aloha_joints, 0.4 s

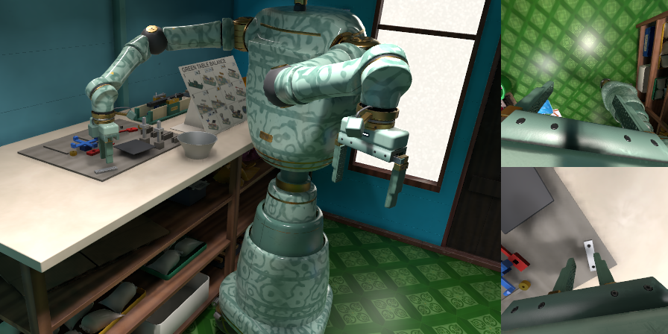R joints 91 37 -114 70 -105 75 10, 552 -301 51, -2 -2 -100, -1 100 -2, 34. L joints 88 2 71 88 47 139 40, 411 555 269, 0 0 -100, 0 -100 0, 110. Torso joints 349. Base. Camera 1045 972 603, -60 -70 -39, -77 63 7
[1.533, 0.037, 1.247, 1.539, 0.812, 2.422, 0.691, 1.00, 1.584, 0.649, -1.998, 1.216, -1.841, 1.308, 0.183, 0.31, 0.349, 0.000, 0.000, 0.000]

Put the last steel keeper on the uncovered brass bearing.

[1.533, 0.038, 1.248, 1.537, 0.812, 2.422, 0.692, 1.00, 1.561, 0.598, -1.985, 1.146, -1.832, 1.303, 0.180, 0.31, 0.349, 0.000, 0.000, 0.000]
